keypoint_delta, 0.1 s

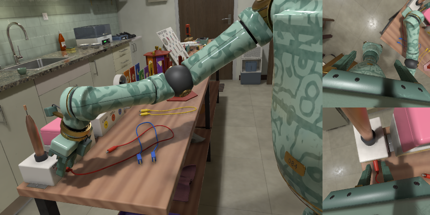R -291 365 539, -44 89 13, 26 -1 96, 29. L -21 -31 373, 0 100 0, -14 0 99, 110. Base. Camera 406, -3 37 93, 100 9 0

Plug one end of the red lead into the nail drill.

R500499500500501495503501504 L500500500 B500500500
